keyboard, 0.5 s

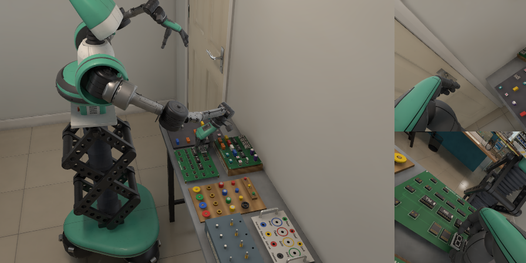R 57 1099 1363, 0 100 0, -96 0 -28, 19, tips 15 23 124, 15 71 125, 6 43 69, -10 41 61, -22 39 54. L -94 729 1718, 0 100 0, -96 0 -27, 96, tips 15 12 123, 21 -106 124, 4 -106 125, -13 -107 122, -28 -104 102. Base. Camera 1119, 1 59 81, 100 -2 0

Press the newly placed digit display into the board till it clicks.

R> a9 r18 s2 k3 j1 middle 0 0 3 ring 0 -1 2 little 0 0 2
